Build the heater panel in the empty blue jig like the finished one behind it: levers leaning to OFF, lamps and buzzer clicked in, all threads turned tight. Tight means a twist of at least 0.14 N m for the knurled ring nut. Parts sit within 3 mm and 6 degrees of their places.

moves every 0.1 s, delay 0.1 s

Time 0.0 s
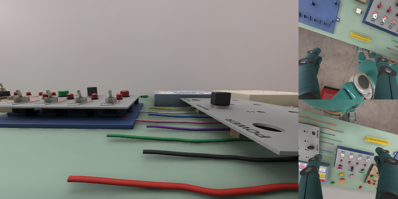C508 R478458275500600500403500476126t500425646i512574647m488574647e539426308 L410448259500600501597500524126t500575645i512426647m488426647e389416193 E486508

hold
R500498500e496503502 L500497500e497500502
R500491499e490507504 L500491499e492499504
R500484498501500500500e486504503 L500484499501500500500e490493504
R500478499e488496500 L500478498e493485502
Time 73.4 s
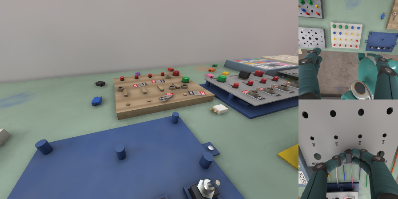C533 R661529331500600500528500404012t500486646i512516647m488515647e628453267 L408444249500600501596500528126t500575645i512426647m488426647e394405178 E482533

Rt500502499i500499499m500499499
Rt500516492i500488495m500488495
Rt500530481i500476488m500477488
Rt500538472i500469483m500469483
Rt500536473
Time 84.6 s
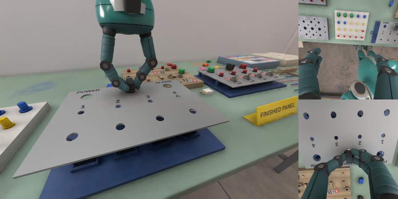C533 R490524301499600491405496470007t500490645i512514646m488514646e565466310 L409447250500600501595500530126t500575645i512426647m488426647e396408179 E482533

R500504500
R500505500
R500505501
R500505501
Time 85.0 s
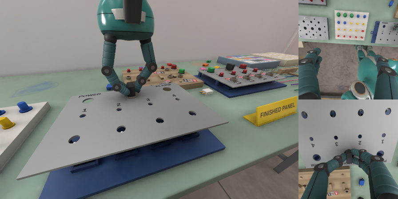C533 R490527301499600491405496470007t500490645i512514646m488514646e565467310 L409447250500600501595500530126t500575645i512426647m488426647e396408179 E482533

R500504502
R500504502
R500505501
R500506500
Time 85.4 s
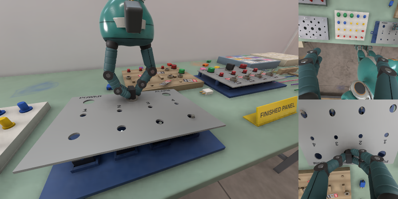C533 R490528301498600491405496470007t500489645i512513645m488513646e565468310 L409447250500600501595500530126t500575645i512426647m488426647e396408179 E482533

R500506500
R500497500500500500500
hold
R500498501
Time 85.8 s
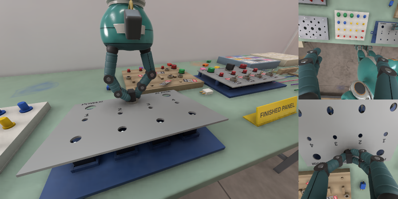C533 R490529301499599490405496470007t500489645i512513645m488513646e565469311 L408447251500600501595500530126t500575645i512426647m488426647e396408179 E482533

Rt500535476i500469482
hold
hold
R500497500
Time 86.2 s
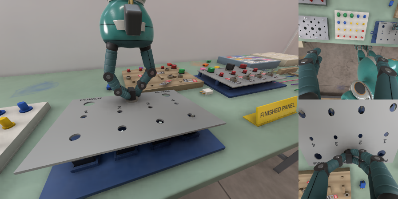C533 R490529301499600490405496470007t500489645i512513645m488513646e565469310 L409447250500600501595500530126t500575645i512426647m488426647e396408179 E482533

R501493500501500500500
R501487499
R501484498501499500500
R500486499
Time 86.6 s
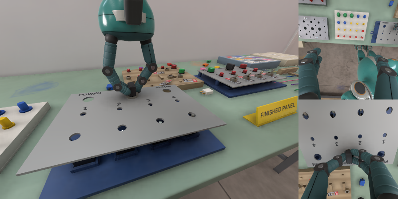C533 R490524301499600492405496470007t500489645i512513646m488513646e565466310 L409447250500600501595500530126t500575645i512426647m488426647e396408179 E482533

R500490499
hold
hold
hold
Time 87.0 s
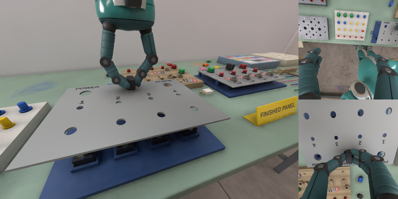C533 R490522301499600492405496470007t500489645i512513646m488513646e565465310 L409447250500600501595500530126t500575645i512426647m488426647e396408179 E482533

R500499499501501499500
R500501498502501498500
R500503497502500498500
R500504498501500498500
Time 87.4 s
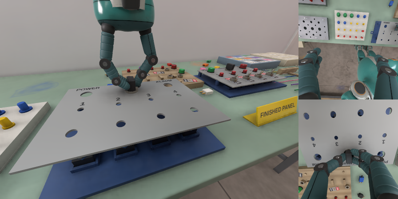C533 R490523300500600495405499470007t500489645i512513646m488513646e564465310 L408447250500600501595500530126t500575645i512426647m488426647e396408179 E482533

R500504498
R500504499
R500505500500500500500
R500505500
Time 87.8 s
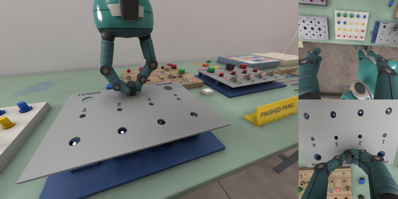C533 R490526300501600496404500470007t500489645i512513646m488513646e563466311 L409447250500600501595500530126t500575645i512426647m488426647e396408179 E482533

R500505500
R499504501
R499504502
R500505501
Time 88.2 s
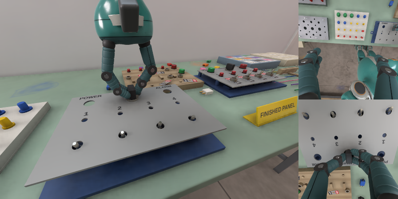C533 R490528300501600496404500470007t500489645i512513646m488513646e563467311 L408447250500600501595500530126t500575645i512426647m488426647e396408179 E482533

R500505501
R500504500
R500504500
R500504500
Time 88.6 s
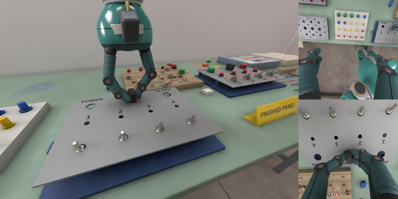C533 R490530301501600496404500470007t500489645i512513646m488513646e563469310 L409447250500600501595500530126t500575645i512426647m488426647e396408179 E482533

R500504500
R500503500
R500502500
hold
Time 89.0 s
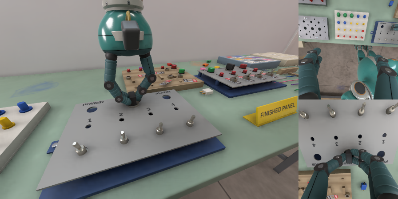C533 R490532301501600496404500470007t500489645i512513646m488513646e563470310 L409447250500600501595500530126t500575645i512426647m488426647e396408179 E482533

hold
R500499500
hold
hold
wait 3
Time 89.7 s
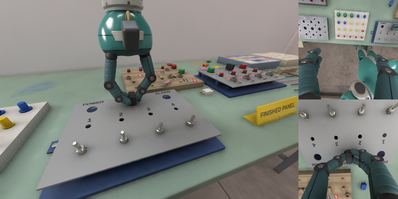C533 R490532301501600496404500470007t500489645i512513646m488513646e563470310 L409447250500600501595500530126t500575645i512426647m488426647e396408179 E482533

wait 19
R500499498
R500499497
hold
hold
hold
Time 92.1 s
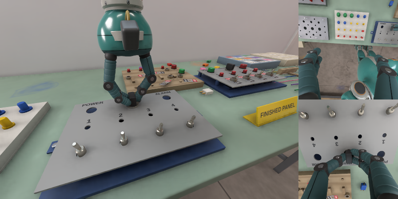C533 R490532300501600496404500470007t500489645i512513646m488513646e563470310 L409447250500600501595500530126t500575645i512426647m488426647e396408179 E482533

R500500500500500500500t500523488i500480491m500481492
Rt500504498i500496499m500496499
Rt500499500i500501500m500501500
Rt500498500i500502500m500502500
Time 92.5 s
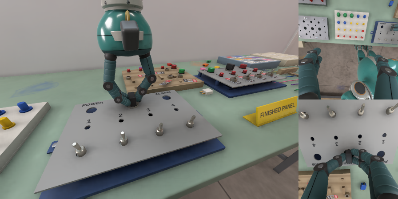C533 R490532300501600496404500470010t500487646i512515646m488514646e563470310 L408447250500600501595500530126t500575645i512426647m488426647e396408179 E482533

Rt500497500i500503500m500503500
Rt500493500i500506500m500506500
Rt500488500i500509500m500510500
Rt500491500i500506500m500506500
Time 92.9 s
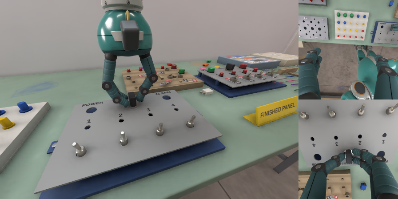C533 R490532300501600496404500470020t500482646i512519646m488519646e563470310 L409447250500600501595500530126t500575645i512426647m488426647e396408179 E482533

hold
Rt500499500
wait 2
R500495500
R500489500
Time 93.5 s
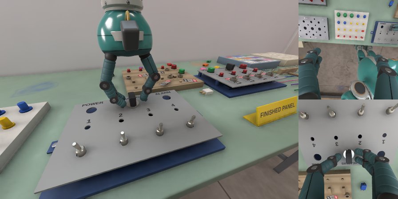C533 R490532300501600496404500470031t500475646i512523646m488523646e563469310 L409447250500600501595500530126t500575645i512426647m488426647e396408179 E482533

R501480501
R502474504
R504473514500501500500
R507476526501502500500t500497500i500504500m500504500
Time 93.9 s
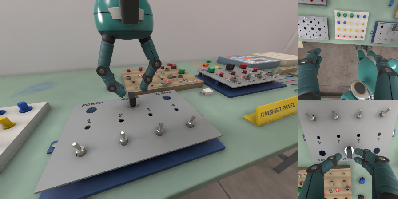C533 R491522301501600496404500470031t500475646i512523646m488523646e564464310 L409447250500600501595500530126t500575645i512426647m488426647e396408179 E482533

R512484540501503500500
R516493550501503500500t500497500
R518498557501503500500
R518499559501503500500
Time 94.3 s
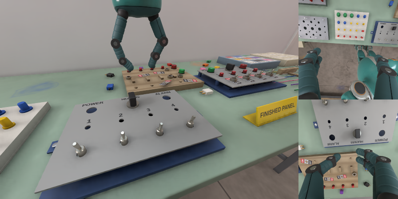C533 R496517320501600497403500475038t500472646i512527646m488527646e569462310 L409447251500600501595500530126t500575645i512426647m488426647e396408179 E482533

R519500560502504500500e500497500
R518501559502504500500e495497500
R518501557502503500500
R517504553502503500500
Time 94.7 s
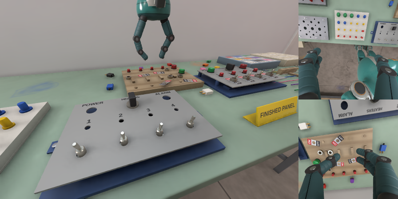C533 R504517346500600498402500480039t500472646i512527646m488527646e567462310 L409447250500600501595500530126t500575645i512426647m488426647e396408179 E482533

R513511543502503500500
R509517531
R505522517502501499500
R501524507
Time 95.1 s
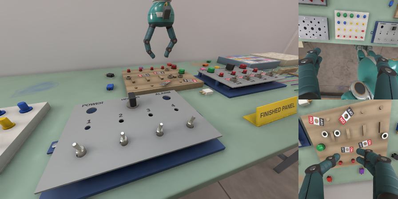C533 R509522363500600499401500483039t500471646i512527646m488527646e561466310 L408447250500600501595500530126t500575645i512426647m488426647e396408179 E482533

R500519502
R500512501
R500506500
hold
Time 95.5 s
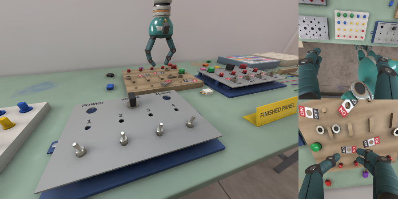C533 R510530364501600500401501484039t500471646i512527646m488527646e560469310 L409447250500600501595500530126t500575645i512426647m488426647e396408179 E482533

hold
hold
hold
R499505500
R499510499
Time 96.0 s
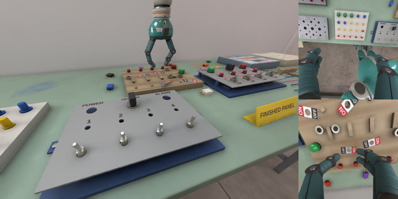C533 R509530364501600501401501484039t500471646i512527646m488527646e560469310 L409447250500600501595500530126t500575645i512426647m488426647e396408179 E482533

R499514499
R499515499
R499512499
R499506500500500501500
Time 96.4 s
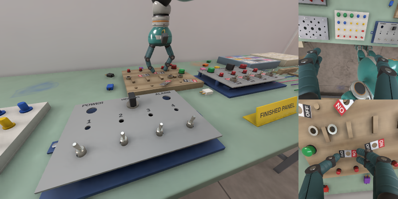C533 R509536364501600500401501484039t500471646i512527646m488527646e560472310 L409447250500600501595500530126t500575645i512426647m488426647e396408179 E482533

R500502500
hold
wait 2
Rt500505500i500496500m500496500
hold
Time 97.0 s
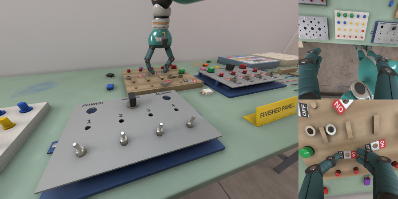C533 R509537364500600500401500484039t500472646i512527646m488527646e560473310 L408447250500600501595500530126t500575645i512426647m488426647e396408179 E482533

Rt500505500i500496500m500496500
Rt500506500i500496500m500496500
Ri500496500m500496500
Rt500501500i500501500m500501500
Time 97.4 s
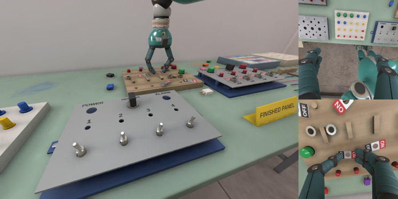C533 R509537364500600500401500484029t500477646i512524646m488524646e560473310 L409447250500600501595500530126t500575645i512426647m488426647e396408179 E482533

Rt500504498i500498499m500498499
Rt500507497i500495498m500495498
Rt500510496i500493498m500493498
Rt500510497
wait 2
R500495500
R500489500
R500478501
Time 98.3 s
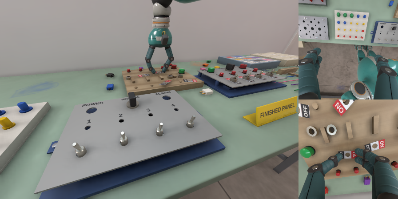C533 R509534364500600500401500484029t500477645i512524646m488523646e561471310 L408447251500600501595500530126t500575645i512426647m488426647e396408179 E482533

R499470499
R497466493500503500500
R494468485499507500500
R489476472499513500500
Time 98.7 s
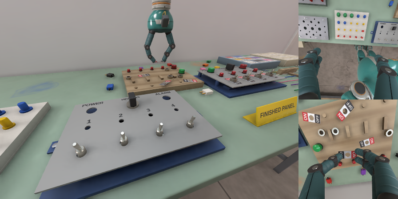C533 R508521361500600500401500489029t500477645i512524646m488523646e563465310 L409447250500600501595500530126t500575645i512426647m488426647e396408179 E482533

R485486459500518500500e515491499
R481494448500522500500
R479498443499525500500
R478501440499527500500
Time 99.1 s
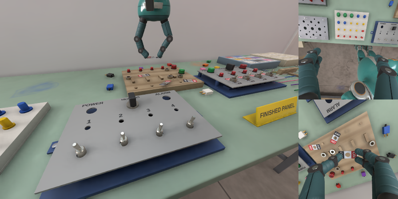C533 R500517339500600500402500520029t500477645i512524646m488523646e568463310 L409447250500600501595500530126t500575645i512426647m488426647e396408179 E482533

R477500439499528500500
R478500440499527500500e491498501
R478500440499527500500e485497501
R478500439499527500500e480499501
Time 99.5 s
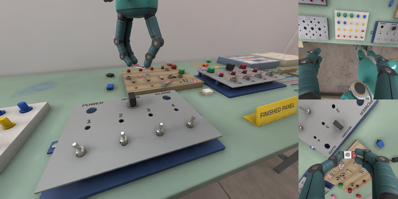C533 R491517313501600500418501557029t500477645i512524646m488523646e564463310 L409447250500600501595500530126t500575645i512426647m488426647e396408179 E482533

R478500439499527500500e474499500
R478500440500527500500
R478501441500527500500
R480505447499524500500
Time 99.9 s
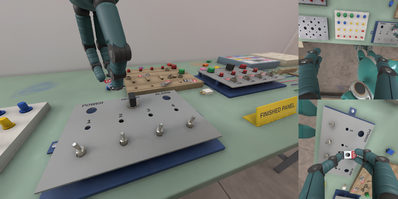C533 R481517286502600500447501585029t500477645i512524646m488523646e550462310 L409447250500600501595500530126t500575645i512426647m488426647e396408179 E482533

R483510454499521500500
R489514468500515500500
R493517481500509501500
R497515492499504501500
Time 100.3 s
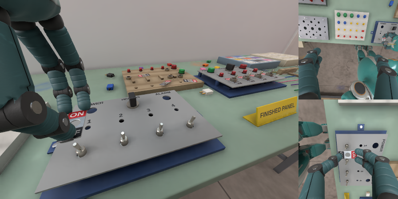C533 R476523271501600500468501595029t500477645i512524646m488523646e540466308 L408447250500600501595500530126t500575645i512426647m488426647e396408179 E482533

R499511498
R501507501
hold
R500500500
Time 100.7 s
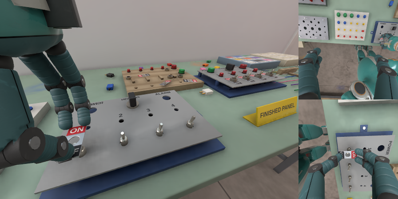C533 R476526271501600499469501595029t500477645i512524646m488523646e540468308 L409447250500600501595500530126t500575645i512426647m488426647e396408179 E482533

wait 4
R499500501
hold
hold
hold
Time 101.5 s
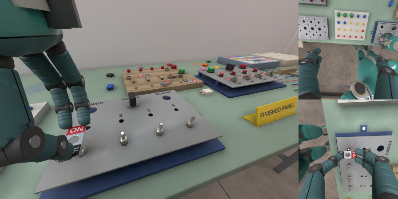C533 R475526271501600499469501595029t500477645i512524646m488523646e540468308 L408447250500600501595500530126t500575645i512426647m488426647e396408179 E482533

R500501499501500498500
R499503498502500496500
R498507499501500496500
R499510501
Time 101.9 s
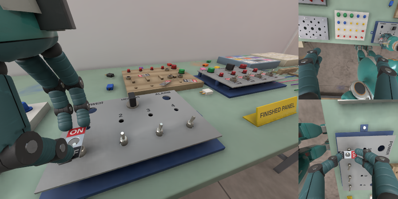C533 R475527270505600500469501595029t500477645i512524646m488523646e536468307 L408447250500600501595500530126t500575645i512426647m488426647e396408179 E482533

R500511502
R499510502
R499508501
R500506500
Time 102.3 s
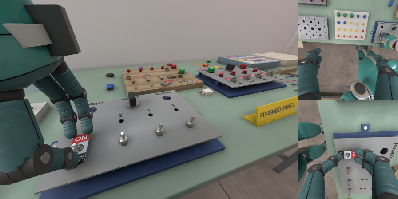C533 R475532271506600500469502595029t500477645i512524646m488523646e536470307 L408447250500600501595500530126t500575645i512426647m488426647e396408179 E482533

R500505500
R500505500
hold
hold
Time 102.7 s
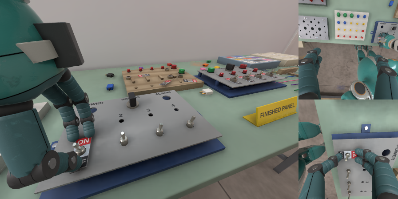C533 R475533271506600500469502595029t500477645i512524646m488524646e536471307 L409447250500600501595500530126t500575645i512426647m488426647e396408179 E482533

hold
Rt500508498i500494499m500494499
Rt500503499i500497500m500498500
Rt500497500i500501500m500501500
Rt500495500i500502500m500503500
Rt500495500i500503500
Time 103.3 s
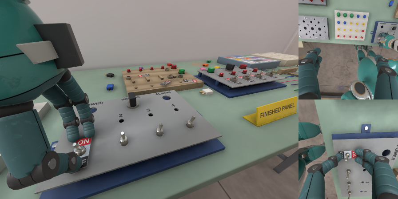C533 R475533271506600500469502595032t500475645i512524647m488524647e536471307 L409447250500600501595500530126t500575645i512426647m488426647e396408179 E482533

Ri500502500
hold
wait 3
R500495500
R500490500
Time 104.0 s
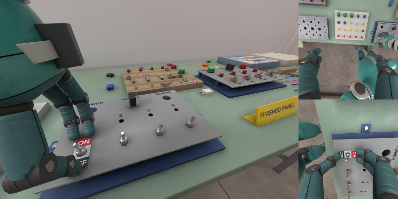C533 R475533271506600500469502595037t500472645i512526647m488527647e536471307 L409447250500600501595500530126t500575645i512426647m488426647e396408179 E482533

R500481500
R501474502501501500500
R502472510501505500500
R505475520500510500500t500499500i500501500m500501500
